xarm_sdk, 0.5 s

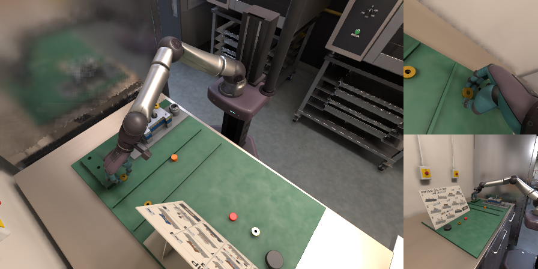R 751 -3 65, 0 0 -100, 99 -15 0, 21, tips 15 27 124, 24 64 125, 6 63 124, -10 40 64, -21 39 57. Base. Camera 849 449 817, -47 -38 -79, -65 76 2
arm.set_servo_cartesian([751.4, -3.5, 65.1, 179.9, -0.2, 81.4])
arm.set_gripper_position(189)
arm.move_thumb(14.6, 27.4, 124.1)
arm.move_index(23.8, 64.3, 125.3)
arm.move_middle(5.9, 63.1, 124.5)
arm.move_ring(-10.1, 40.3, 63.5)
arm.move_little(-21.2, 39.5, 57.1)
base.move(0.0, 0.0, 0.0)

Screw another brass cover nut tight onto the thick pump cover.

arm.set_servo_cartesian([630.6, -56.5, 133.2, 180.2, -0.2, 87.0])
arm.set_gripper_position(53)
arm.move_thumb(16.6, 37.8, 121.9)
arm.move_index(22.7, 58.5, 123.5)
arm.move_middle(5.8, 58.7, 123.4)
arm.move_ring(-10.0, 40.3, 59.0)
arm.move_little(-20.9, 39.9, 54.0)
base.move(-0.1, 0.2, 0.0)
